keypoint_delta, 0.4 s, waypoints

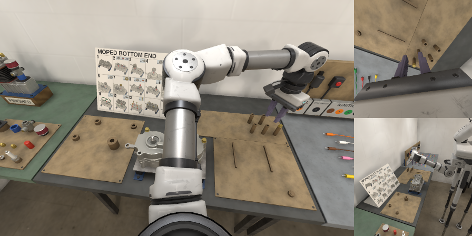R 357 420 427, -1 100 -1, -49 0 87, 27. Base. Camera 1388, 0 71 70, 100 0 0

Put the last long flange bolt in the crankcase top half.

R569530526515501513487501490
